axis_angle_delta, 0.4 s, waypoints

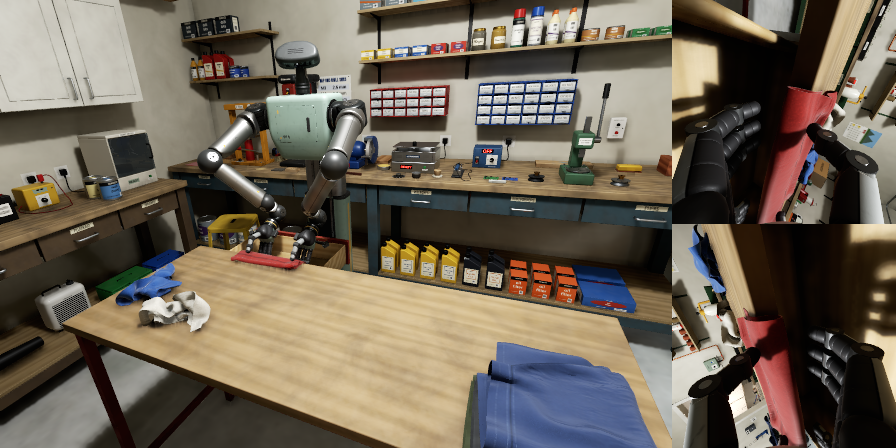R 446 -76 825, 88 0 -48, -48 10 -87, 54, tips 0 -37 145, 23 35 146, 0 35 147, -23 35 146. L 447 124 827, 88 -1 -48, 48 13 87, 53, tips 0 36 145, 23 -35 147, 0 -35 147, -23 -35 147. Base. Camera 1465 802 1463, -84 -40 -37, -41 91 -5

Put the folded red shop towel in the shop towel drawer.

right position: 0.3 -0.1 0.6; gripper: 3.9; thumb: 0.0 0.8 0.0; index: 0.0 -0.8 0.0; middle: 0.0 -0.8 0.0; ring: 0.0 -0.8 0.0
left position: 0.4 0.1 0.7; gripper: 3.8; thumb: 0.0 -0.8 0.0; index: 0.0 0.8 0.0; middle: 0.0 0.8 0.0; ring: 0.0 0.8 0.0
base: 0.0 0.0 0.0
